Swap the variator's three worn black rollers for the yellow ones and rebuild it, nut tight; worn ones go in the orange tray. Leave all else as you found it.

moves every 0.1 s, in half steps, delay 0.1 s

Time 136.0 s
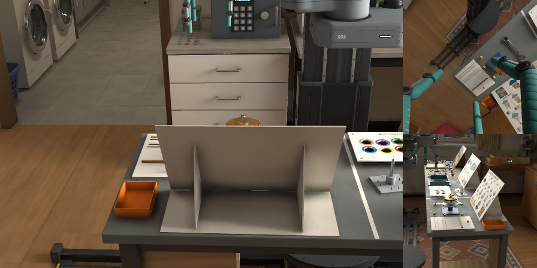C526 R497609652500600500600500491128e550517672

hold
R502502496
R507502489
R516506476
R527510461
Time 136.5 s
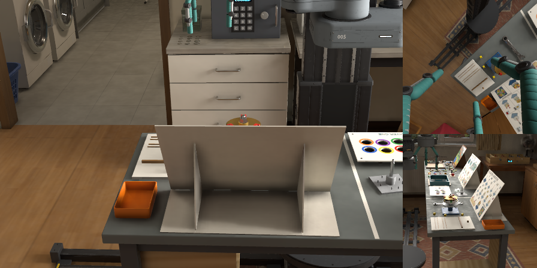C526 R499610649500600500600500491128e551517671

R539512444
R546516430
R552518422
R554520418
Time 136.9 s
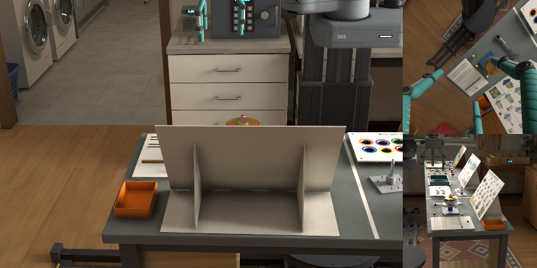C526 R508613635500600500600500491128e555517664

R554520418
R555518420
R548516430
R540514442
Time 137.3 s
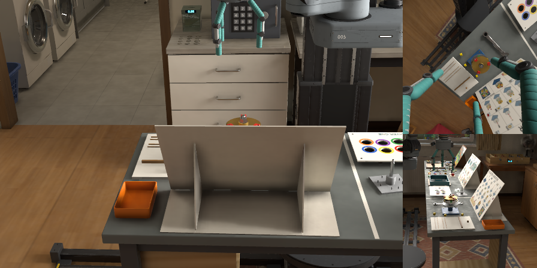C526 R519617619500600501600500491128e558517656

R528510458
R518506475
R508502488
R502500496
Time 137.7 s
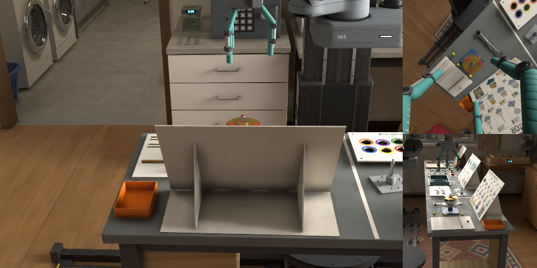C526 R524619611500600501600500491128e560517650

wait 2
R500500500
hold
R503500500
B500499500
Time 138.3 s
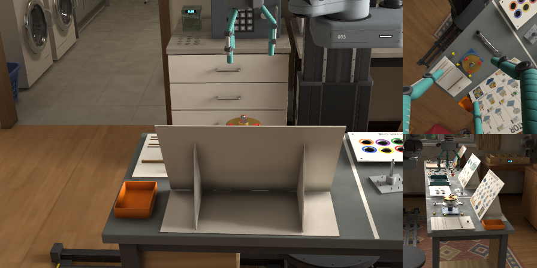C526 R524619611500600500600500491128e560517650

R503500500 B500498500
R504500499 B500497500
R504500499
R504500499 B500497500
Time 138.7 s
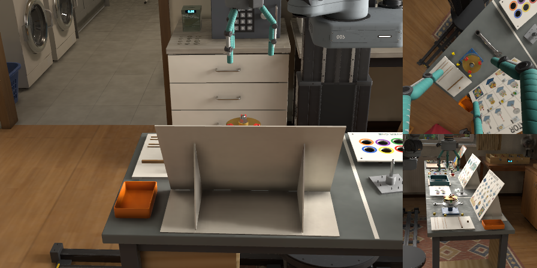C526 R524619611500600500600500491128e559517650

R507500499 B500497500
R508500501 B500496500
R508500501 B500496500
R510500499 B500495500
